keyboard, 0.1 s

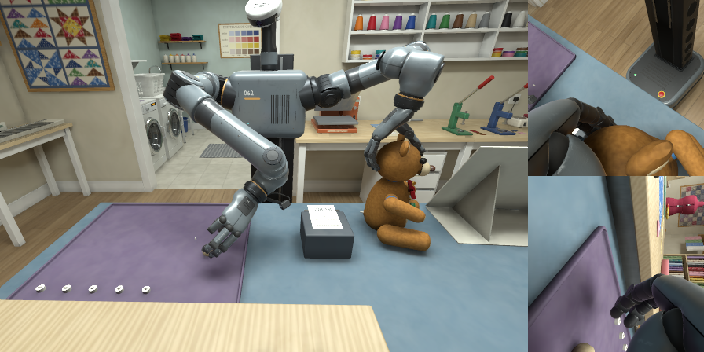R -124 407 517, -71 69 13, -18 -1 -98, 69, tips 17 6 123, 28 91 125, 6 92 125, -13 40 66. L 354 247 653, 42 90 -9, 86 -43 -28, 96, tips 16 13 121, 29 -103 123, 6 -107 124, -17 -98 121. Base. Camera 469, -1 42 91, 100 2 0

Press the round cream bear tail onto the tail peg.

R> x17 thumb 0 3 0 index 0 -2 0 middle 0 -3 0 L> x9
